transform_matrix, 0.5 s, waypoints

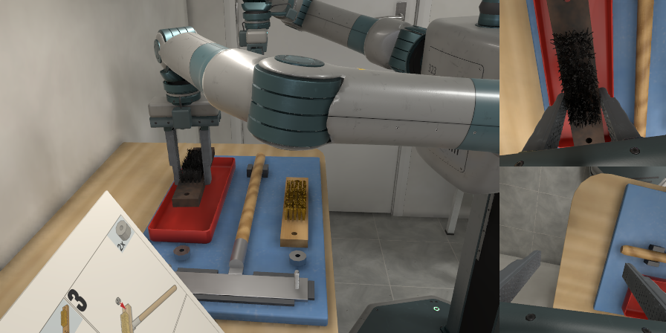R 444 -347 168, 0 0 -100, 20 98 0, 128. L 632 -40 94, -1 0 -100, -98 19 1, 49. Camera 613 765 505, -11 -89 -44, -99 14 -4
right matrix: -0.980 0.198 -0.004 0.444 0.198 0.980 -0.001 -0.347 0.003 -0.002 -1.000 0.168; gripper: 0.128
left matrix: -0.185 -0.983 -0.006 0.632 -0.983 0.185 0.005 -0.040 -0.003 0.006 -1.000 0.094; gripper: 0.049

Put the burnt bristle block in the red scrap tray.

right matrix: -0.982 0.191 -0.002 0.444 0.191 0.982 0.001 -0.346 0.003 0.000 -1.000 0.168
left matrix: -0.248 -0.969 0.000 0.635 -0.969 0.248 0.003 -0.047 -0.003 0.000 -1.000 0.091; gripper: 0.036
